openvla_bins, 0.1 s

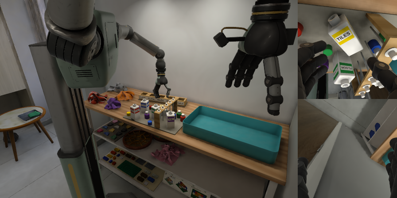R 234 -16 398, 5 91 41, 0 -41 91, 126, tips 0 -75 145, 23 74 147, 0 74 147, -23 74 147. L 104 -24 1341, 6 100 7, 84 -2 -54, 65, tips 0 42 145, 23 -41 146, 0 -40 146, -23 -41 147. Base. Camera 670, -5 -91 -41

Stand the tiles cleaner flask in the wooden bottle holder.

128 128 128 128 128 128 255 128 128 128 128 128 128 128 128 128 128 128 128 129 131 129 120 115 128 132 128 128 128 128 128 128 128 128 128 128 128 128 128 128 128
